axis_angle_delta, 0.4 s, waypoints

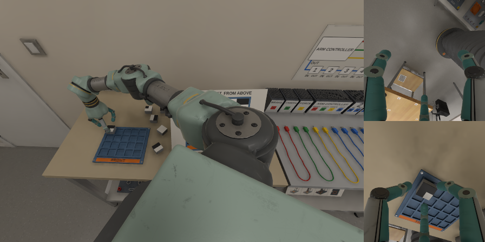R 628 -307 64, -2 -2 -100, -89 -45 3, 60, tips 0 -38 146, 33 19 146, -33 19 146. L 354 384 407, 0 0 -100, 0 -100 0, 142, tips 0 82 147, 71 -41 147, -71 -41 147. Base. Head -62 50. Camera 63 -66 670, 30 -56 -77, -88 -48 0

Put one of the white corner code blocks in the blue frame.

right position: -5.8 -15.6 1.6; rotation: 0.72 -0.70 -0.01 1.2; gripper: 6.0; thumb: 0.0 0.0 0.0; index: 0.0 0.0 0.1; middle: 0.0 0.0 0.0
left position: 0.0 -0.1 0.0; rotation: 0.72 -0.70 -0.04 0.1
base: 0.0 0.0 0.0
